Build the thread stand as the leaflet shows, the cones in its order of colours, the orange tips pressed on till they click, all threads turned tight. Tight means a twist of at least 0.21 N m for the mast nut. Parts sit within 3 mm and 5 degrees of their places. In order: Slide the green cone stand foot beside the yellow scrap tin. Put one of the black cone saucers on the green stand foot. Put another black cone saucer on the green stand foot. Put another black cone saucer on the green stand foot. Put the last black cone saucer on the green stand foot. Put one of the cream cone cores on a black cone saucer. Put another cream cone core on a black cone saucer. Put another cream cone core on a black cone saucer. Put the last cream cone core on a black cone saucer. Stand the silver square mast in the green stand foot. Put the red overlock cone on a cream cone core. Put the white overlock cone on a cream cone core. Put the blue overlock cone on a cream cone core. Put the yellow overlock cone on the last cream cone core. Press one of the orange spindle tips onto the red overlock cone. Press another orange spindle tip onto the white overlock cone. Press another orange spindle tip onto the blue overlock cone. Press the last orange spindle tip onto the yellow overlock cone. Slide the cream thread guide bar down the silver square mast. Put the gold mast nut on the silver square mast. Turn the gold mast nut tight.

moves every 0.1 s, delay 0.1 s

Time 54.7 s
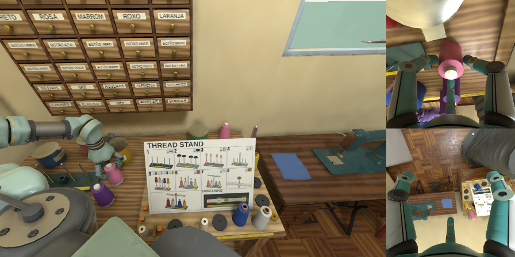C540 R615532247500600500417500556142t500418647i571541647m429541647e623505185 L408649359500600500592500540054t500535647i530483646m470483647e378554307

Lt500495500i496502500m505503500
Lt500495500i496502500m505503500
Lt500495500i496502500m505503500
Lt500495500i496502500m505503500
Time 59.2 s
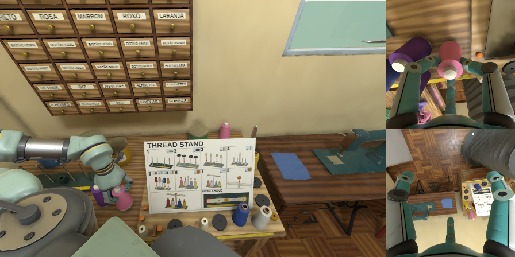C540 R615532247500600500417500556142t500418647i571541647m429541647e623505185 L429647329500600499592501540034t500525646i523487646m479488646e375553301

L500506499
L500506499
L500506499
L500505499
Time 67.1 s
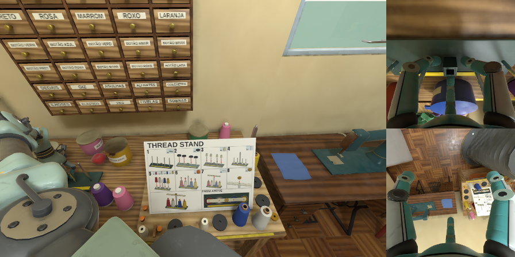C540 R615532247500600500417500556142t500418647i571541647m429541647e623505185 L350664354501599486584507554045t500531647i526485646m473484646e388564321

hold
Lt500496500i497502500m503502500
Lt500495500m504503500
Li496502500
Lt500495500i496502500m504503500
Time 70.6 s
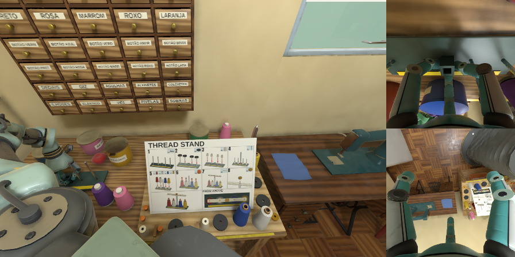C540 R616532247500600500417500556142t500418647i571541647m429541647e624505185 L358664354500599486583507555018t500513643i519484646m492490644e384560315

L535496507500499498500
L543496508
L547496509
L546496508
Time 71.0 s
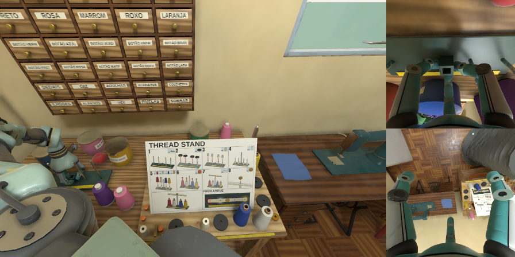C540 R616532247500600500417500556142t500418647i571541647m429541647e625505185 L365664355501599486583507555018t500512642i519482646m493489644e384559314

L546496507
L544496506
L542496506m526522474
L540495505
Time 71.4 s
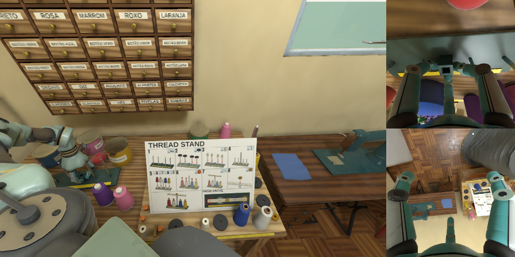C540 R616532247500600500417500556142t500418647i571541647m429541647e624505184 L375664356501599486583507555017t500511642i518481646m494490643e383558313

L539495505
L536495504
L533495504
L529495503
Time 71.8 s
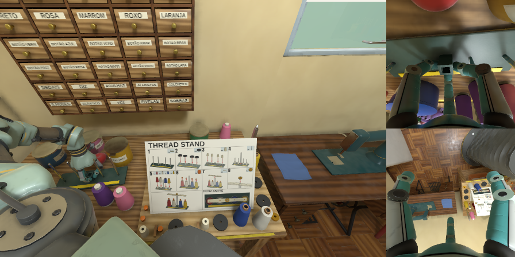C540 R616532247500600500417500556142t500418647i571541647m429541647e624505185 L384664357501599486583507556016t500511642i518481646m494491643e383558313

L525495503
L519495502
Lm524519475
hold
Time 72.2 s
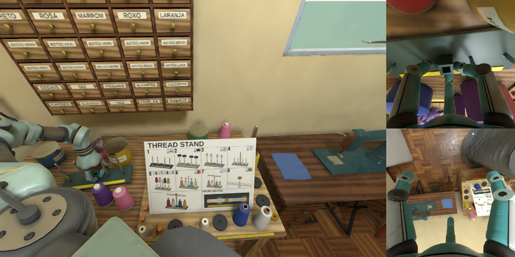C540 R615532247500600500417500556142t500418647i571541647m429541647e623505184 L389664358501599486583507555016t500511642i518481646m494492643e383558314

hold
hold
hold
hold
L503496500t500485491i472521482m519515483
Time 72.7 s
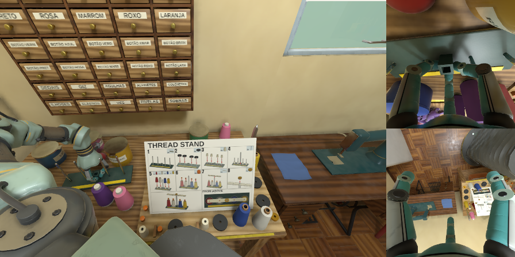C540 R615532247500600500417500556142t500418647i571541647m429541647e624505184 L389664358502599486583506555016t500512642i518481646m494492643e383558314

L502496500t500495497i490508496m507505495
Lt500501500i501500500m499500500
L501495500t500502500i502499500m498499500
Lt500503500i503499500m498499500
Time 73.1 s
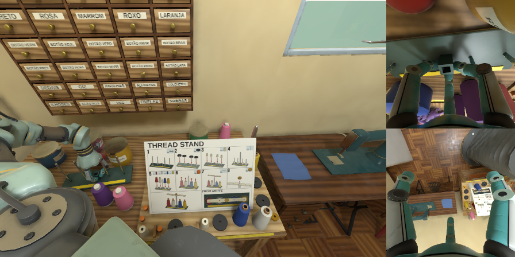C540 R615532247500600500417500556142t500418647i571541647m429541647e623505184 L389664358502599486583506555018t500513643i518480646m493491644e383558314

Lt500504500i503500499m497498499
Lt500510502i505501499m487495501
L500496500t500510503i506502500m486495502
L499491501500497500500t500509503i506503500m488497503
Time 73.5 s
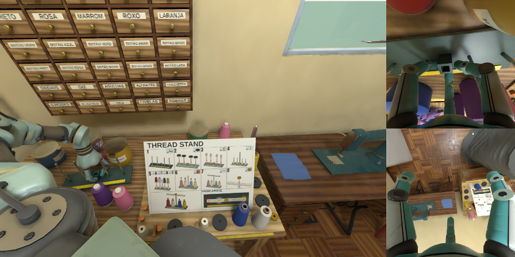C540 R615532247500600500417500556142t500418647i571541647m429541647e623505185 L389664359502599486583506555027t500518643i523478646m489489643e382558314

L497484502500495500500t500506502i504505501m493499502
L494474505500491500500
L493465508500488500500i499503501
L491458510500489500500t500501501i496503500
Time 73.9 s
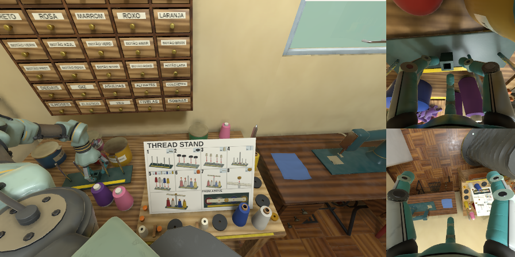C540 R615532247500600500417500556142t500418647i571541647m429541647e623504185 L388660359503599486580506559042t500527646i529483647m477486646e381557313

L491454511500492500500
L492452510
L493451508
L495451505
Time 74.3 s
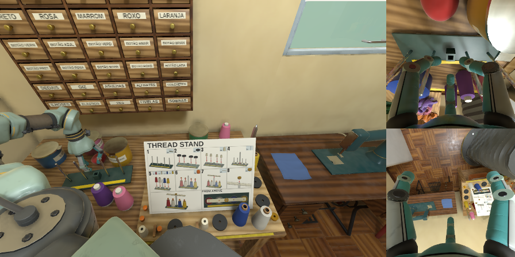C540 R615532247500600500417500556142t500418647i571541647m429541647e623504185 L385646364505599486574506567041t500528647i525485647m476486646e379555309

L497453501
L499459499
L500467499
L500479499
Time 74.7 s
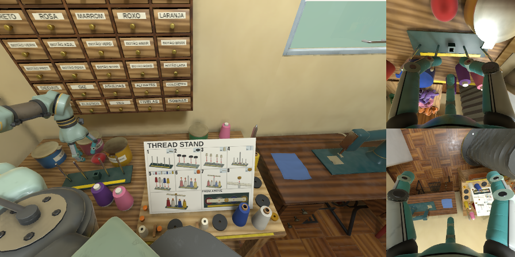C540 R615532247500600500417500556142t500418647i571541647m429541647e623504185 L384631365505599487574506567040t500528647i525486647m476486646e377552305

L501489499
hold
hold
hold
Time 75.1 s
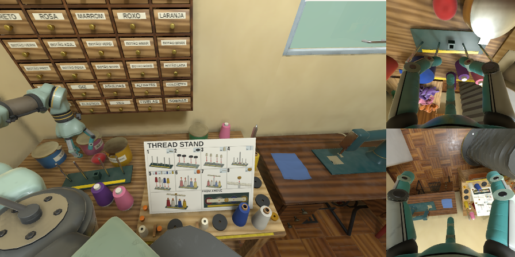C540 R615532247500600500417500556142t500418647i571541647m429541647e623504185 L384626365505599486574506567040t500528647i525486647m476486646e377551305

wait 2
L506496494
L514495490
L527499482
L538504477
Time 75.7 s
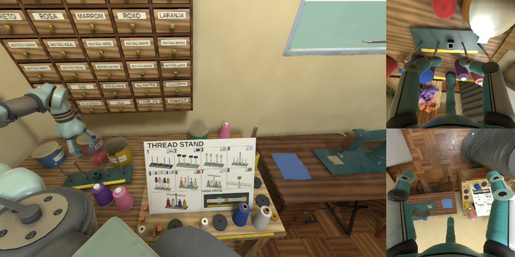C540 R615532247500600500417500556142t500418647i571541647m429541647e623504185 L385626364505599486574506567040t500528647i525486647m476486646e376551304

L549506473
L555505472
L559502473
L559501475
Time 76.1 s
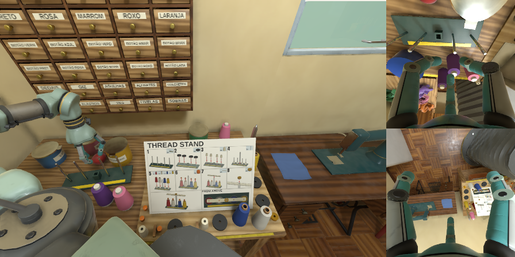C540 R615532247500600500417500556142t500418647i571541647m429541647e623504185 L399627357504599486574506567040t500528647i525486647m476486646e375550301

L556500479e504506510
L549502483e506509514
L538505487
L527507490
